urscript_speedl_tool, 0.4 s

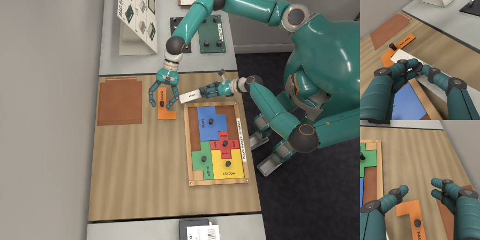R -61 1003 533, -25 70 -67, -97 -22 13, 41, tips 0 -30 145, 12 28 146, -12 28 146. L 122 1077 645, -76 60 25, 53 36 77, 6, tips 0 11 145, 12 -11 146, -12 -12 147. Base. Camera 1158, 1 91 42, 100 -2 0

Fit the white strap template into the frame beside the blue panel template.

speedl(in_tool([0.000, 0.000, 0.000, 0.00, 0.00, 0.00]), a=5) # right
rq_move(173) # right
set_thumb([0.000, 0.000, 0.000]) # right
set_index([0.000, 0.000, 0.000]) # right
set_middle([0.000, 0.000, 0.000]) # right
speedl(in_tool([-0.040, -0.073, -0.005, 0.50, -0.25, -0.43]), a=5) # left
rq_move(255) # left
set_thumb([0.000, 0.000, 0.000]) # left
set_index([0.000, 0.000, 0.000]) # left
set_middle([0.000, 0.000, 0.000]) # left
set_base([0.000, 0.000, 0.000])
